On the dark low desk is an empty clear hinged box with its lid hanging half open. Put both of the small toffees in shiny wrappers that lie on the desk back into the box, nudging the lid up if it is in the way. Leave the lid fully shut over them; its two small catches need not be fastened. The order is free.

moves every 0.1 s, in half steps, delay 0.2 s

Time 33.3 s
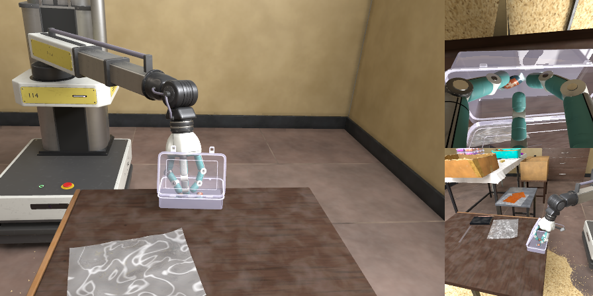C525 R481626464511594468588476459024t500477647i515510645m484510646e456568501

R501468510467500487500t500502499i502500501m498501500
R499466517468500488500i503501501
R497466524472500490500
R498472531478500493500m499501501
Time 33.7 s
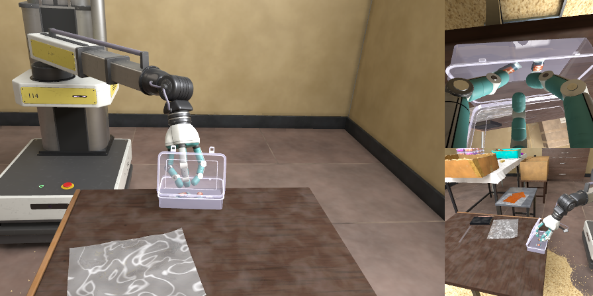C525 R481620465519584449585460465025t500478646i517510646m482510646e451568514

R502478536485500495500
R508488533
R514496531
R512500519500502500500
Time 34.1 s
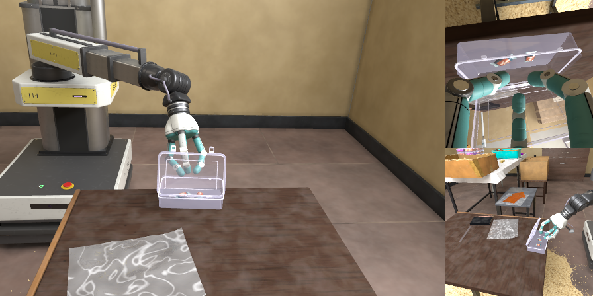C525 R481615472522577440583453471027t500478646i518511646m481511647e448568525

hold
hold
R500500500
hold
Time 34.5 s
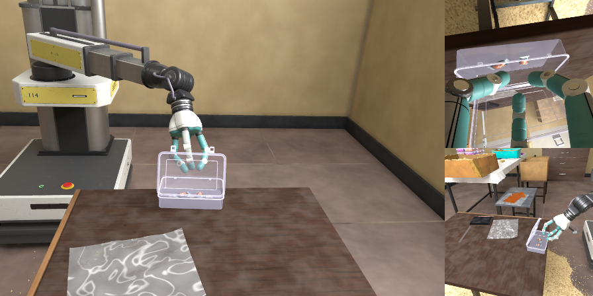C525 R483615474521577440583453470027t500478646i518511646m481511647e450568527

R500492500e499494501
R500478500e499480501
R500460500e499464501
R500448500e498454504
R500438500e497452508
R500440500e497452505
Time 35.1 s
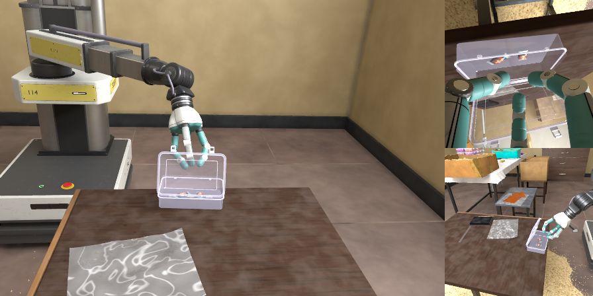C525 R483610474521577439583453470027t500478646i518511646m481511647e450562527

R499444501e498454504
R500444500e499454501
R500444500e499454501
R500446500e500454500
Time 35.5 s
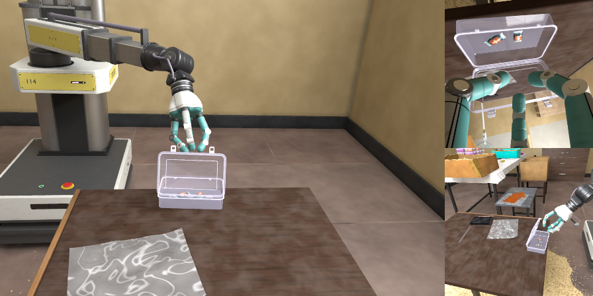C525 R483599474522576438583452471027t500478646i518511646m481511647e450551528

R500450500e500454497
R500462500e502456493
R500478500e502474496
hold
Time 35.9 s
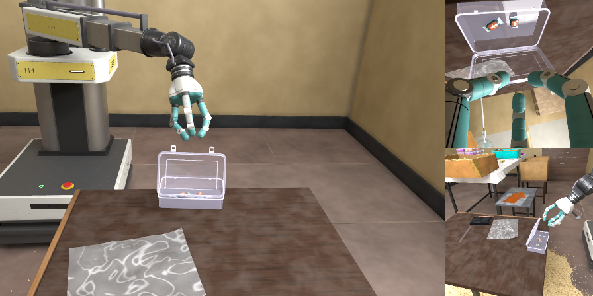C525 R483590474522576439583452470027t500478646i518511646m481511647e450542527

hold
R506500486497500500500
R513496470496502498500
R516496446497504497500
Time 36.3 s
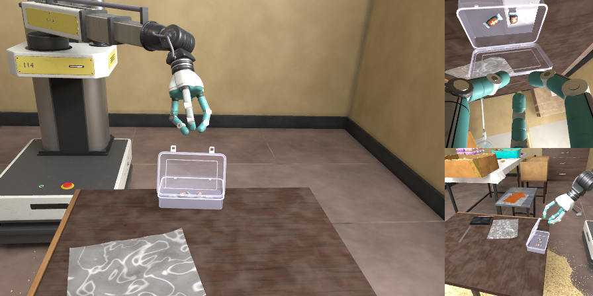C525 R483588474521577439583453470027t500478646i518511646m481511647e450541526

R512496430
R506506420504500502500
R501516424512500505500
R498526438521500508500
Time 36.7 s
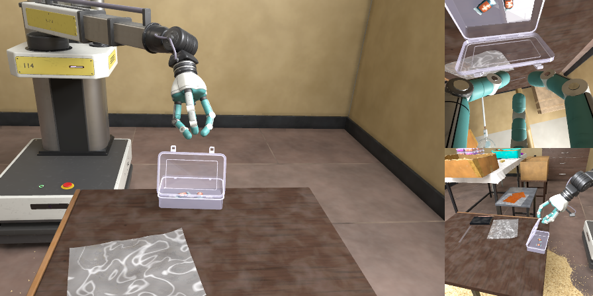C525 R486587462521575438582452469027t500478646i518511646m481511647e454541515

R499532457528500510500
R498534483532500512500
R500534506533500510500
R498530531533500510500
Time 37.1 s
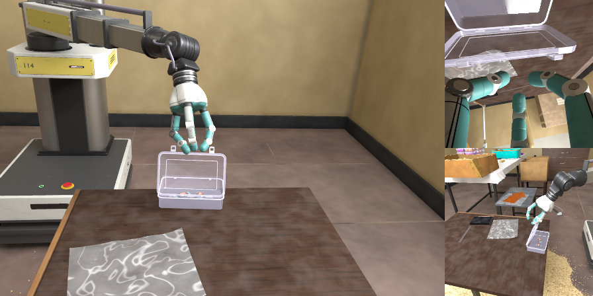C525 R485593451517585451585462463027t500478646i518511646m481511647e458541498

R496526547531500510500
R497516551524500508500
R498510540515500505500
R499504523
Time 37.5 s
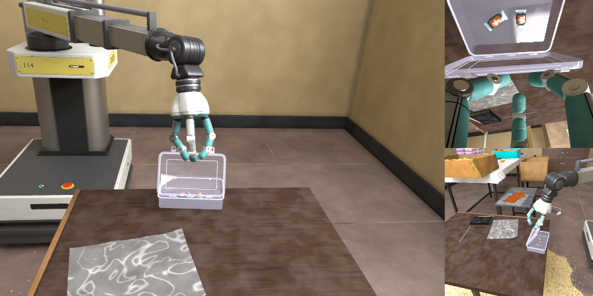C525 R485599459510595470587477456027t500478646i518511646m481511647e461541495

R500502508
hold
hold
hold
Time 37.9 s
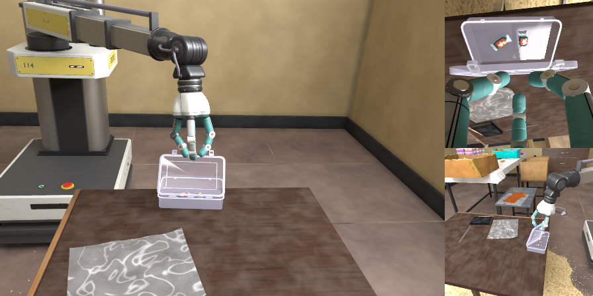C525 R485600463509596475587481455027t500478646i518511646m481511647e461541496

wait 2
R500502500
hold
R500504500
R500504500
R500504500
R500504500
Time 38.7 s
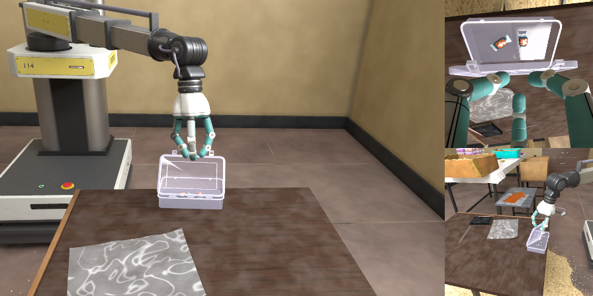C525 R485601463509596475587480455027t500478646i518511646m481511647e461542496

R500506500
R500508500
R500506500
R500506500
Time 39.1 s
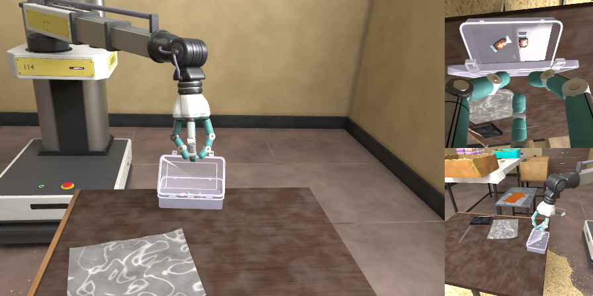C525 R485602463509596475587480455027t500478646i518511646m481511647e461543496

R500508500
R500510500
R500510500
R500508500
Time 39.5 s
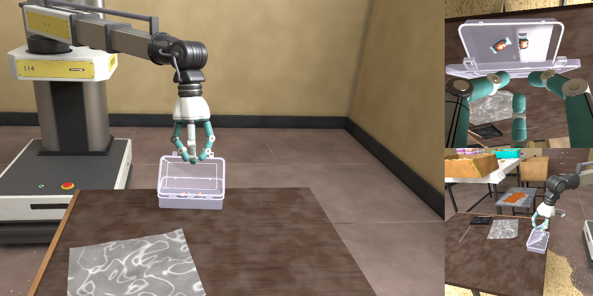C525 R485603463509596475587480455027t500478646i518511646m481511647e461544496

R500508500
R500510500
R500510500
R500510500
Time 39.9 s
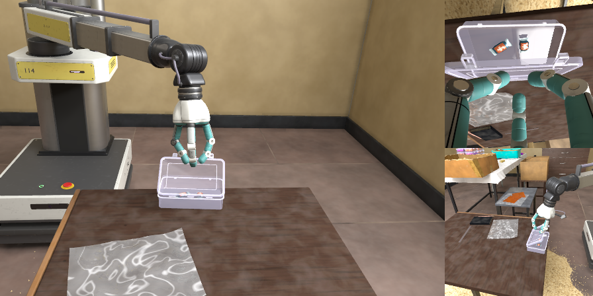C525 R485605463509596475587480455027t500478646i518511646m481511647e461546496

R500510500
R500512500
R500512500
R500512500
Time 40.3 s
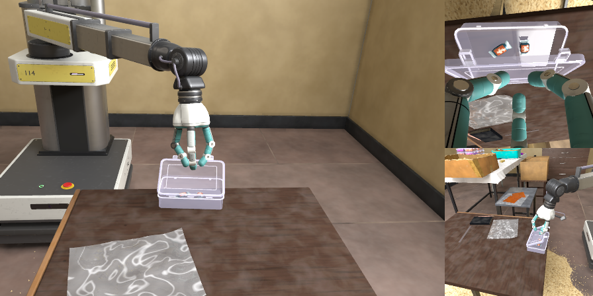C525 R485607463509596475587480455027t500478646i518511646m481511647e461548496

R500510500
R500510500
R500512500
R499512499
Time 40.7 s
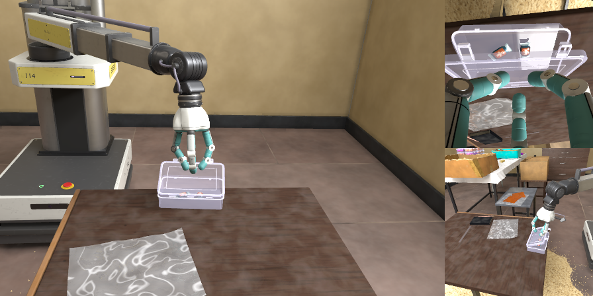C525 R485610463509596475587480455027t500478646i518511646m481511647e461551496

R499512499
R500510500
R500510500
R500510500
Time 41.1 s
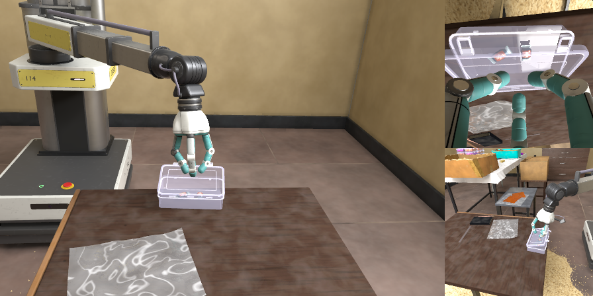C525 R485612463509596475587480455027t500478646i518511646m481511647e461553496

R500510500
R500510500
R499510501
R499510501
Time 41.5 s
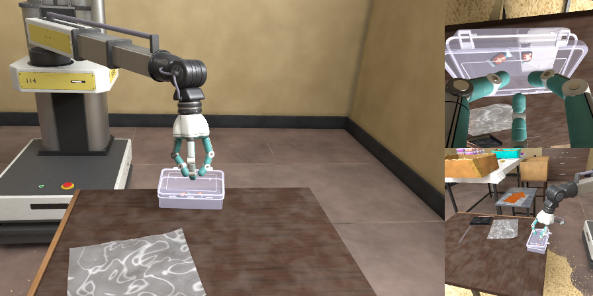C525 R485614463509596475587480455027t500478646i518511646m481511647e461555496

R500508500
R500508500
R500508500
R500506500
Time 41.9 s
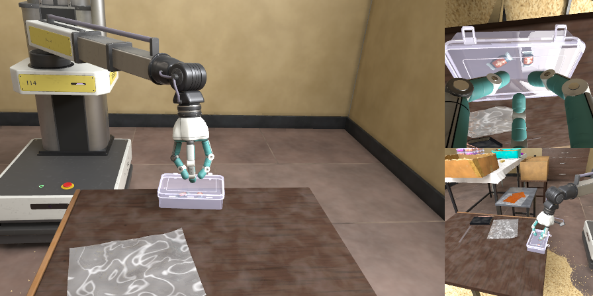C525 R485616463509596475587480455027t500478646i518511646m481511647e461557496

R500506500
R500500500t500499501
hold
Rt500497502
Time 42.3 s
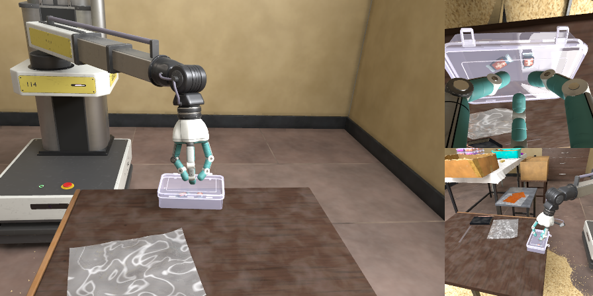C525 R484617463508596475587481455026t500480645i518511646m481511647e461558496

hold
hold
R500498500497500494500
R500494500495498488500t500495502i502501501m498501500
R496488504491498481500t500491501i505502501m495502500
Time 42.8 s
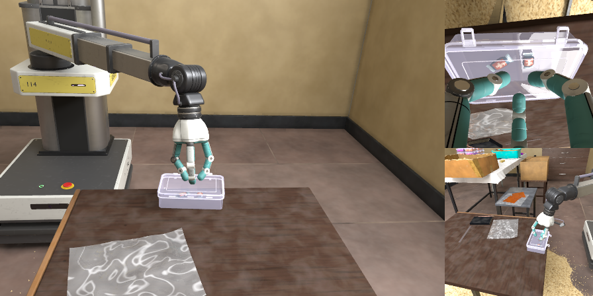C525 R484617463509596474587480455027t500479646i518511646m481511647e461558496

R490484507489498475500t500487501i508504501m493504500
R479480519487498474500t500487499i510505500m491505500
R470482530489498475500t500490499i510506500m490506500
R457480544491498478500t500493499i510506500m490506500
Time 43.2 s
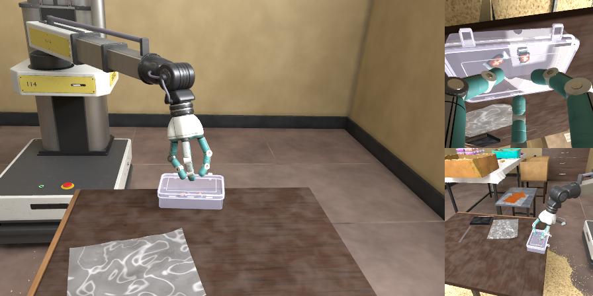C525 R483614464524592468583464458045t500467648i525514647m475514647e450558502

R445482552494498481500i507504500
R439486560495498488500
R437492562496498493500
R440496562
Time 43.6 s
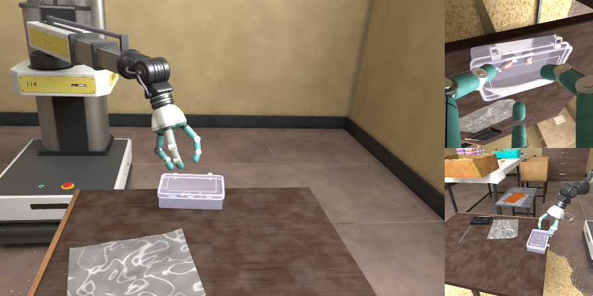C525 R473611474536586464578451462063t500460647i534520647m466520647e434558515

R443500556500500500500
R457502544
R470502530
R485502516500500503500
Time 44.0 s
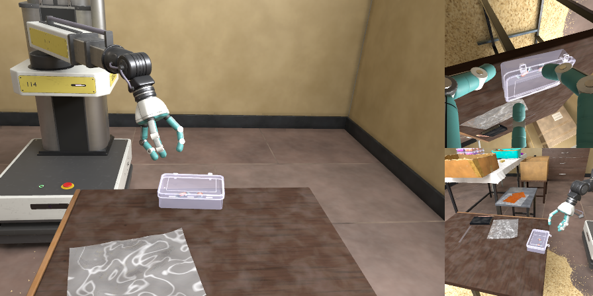C525 R462610486537585463578450462064t500460647i535520647m465520647e422558527

hold
hold
hold
hold
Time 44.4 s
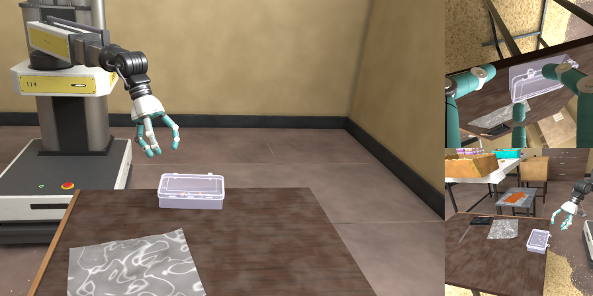C525 R460611488536586463578451463064t500460647i535520647m465520647e420558529

hold
hold
hold
hold
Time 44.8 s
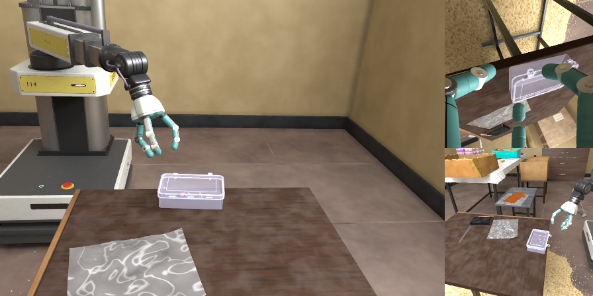C525 R460611488536586463578451462064t500460647i535520647m465520647e420558529

hold
hold
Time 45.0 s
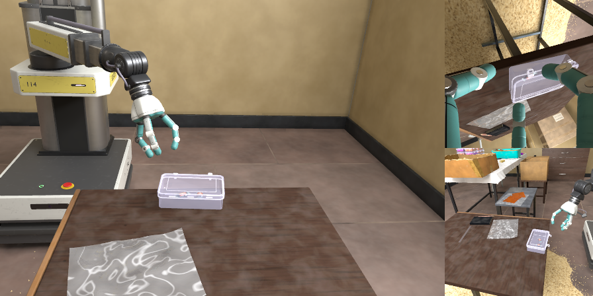C525 R460611488536586463578451462064t500460647i535520647m465520647e420558529

hold
hold
hold
hold
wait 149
done
